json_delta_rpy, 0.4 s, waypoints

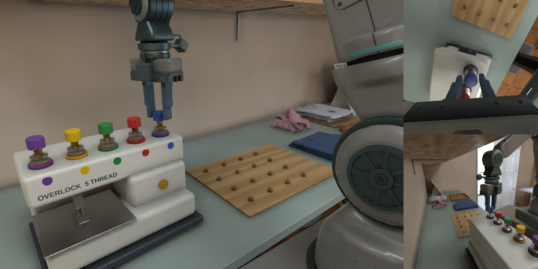R 511 82 257, 0 0 -100, -90 -43 0, 36. Base. Camera -44 329 418, 79 -51 -34, -55 -83 -2

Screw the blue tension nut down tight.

{"arm": {"position": {"x": -0.5, "y": -0.1, "z": -0.5}, "rotation": {"roll": 0.0, "pitch": 0.0, "yaw": -0.1}, "grip": 0.16}, "base": {"forward": -0.1, "left": 0.0, "turn_left": 0.0}}
